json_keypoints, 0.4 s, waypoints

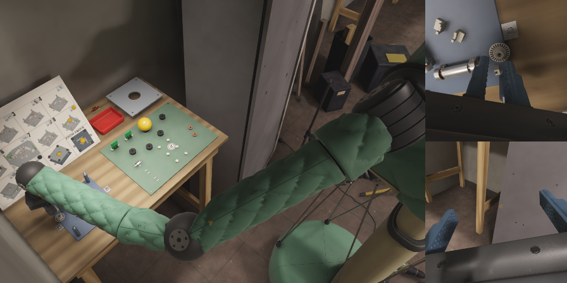R 243 -119 693, 80 58 -14, 59 -73 34, 110. L 725 864 912, 0 -1 -100, 39 92 -1, 21. Base. Camera -18 894 1983, 44 -45 -78, -69 -72 3
{"right": {"points": [146.9, -189.3, 710.4, 204.3, -72.0, 670.8, 281.4, -166.7, 715.4]}, "left": {"points": [725.5, 865.5, 1032.0, 733.0, 883.2, 911.8, 717.3, 845.6, 912.2]}, "base": [0.0, 0.0, 0.000]}

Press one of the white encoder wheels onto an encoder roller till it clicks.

{"right": {"points": [147.5, -190.4, 709.8, 204.2, -72.7, 670.3, 281.8, -166.7, 715.7]}, "left": {"points": [723.2, 869.8, 1022.5, 732.2, 888.1, 902.4, 714.5, 850.6, 902.5]}, "base": [-0.1, 0.0, 0.001]}
